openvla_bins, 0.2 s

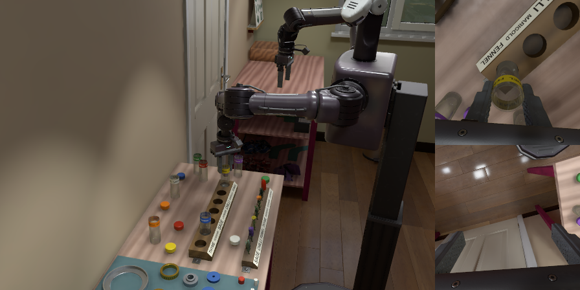R 294 -283 1807, -1 90 44, -41 40 -82, 110. L 30 94 1620, -1 90 44, -89 19 -41, 35. Base. Camera 912, 1 -90 -44

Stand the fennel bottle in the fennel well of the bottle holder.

128 128 128 128 128 128 255 128 135 132 128 128 128 2 128 128 128
